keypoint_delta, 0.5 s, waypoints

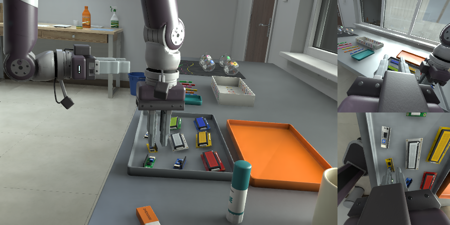R -6 272 621, 0 100 0, 98 0 21, 15. L -103 142 754, 93 1 37, 37 -1 -93, 31. Camera 1105, 2 32 95, 100 -7 0

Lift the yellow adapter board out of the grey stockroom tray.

R499510499497500501506500502 L500500500
